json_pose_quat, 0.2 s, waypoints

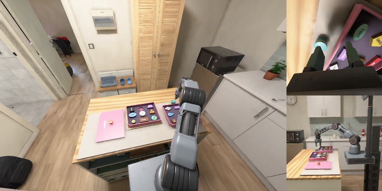R 548 -323 979, -1 0 -100, -88 -48 1, 53. Base. Camera 21 146 1581, 73 -18 -66, -24 -97 0
{"arm": {"position": [0.548, -0.323, 0.979], "rotation": [0.003, 0.861, -0.509, -0.001], "gripper": 0.053}, "base": [0.000, 0.000, 0.000]}

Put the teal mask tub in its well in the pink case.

{"arm": {"position": [0.567, -0.306, 0.978], "rotation": [-0.001, 0.915, -0.405, -0.002]}}
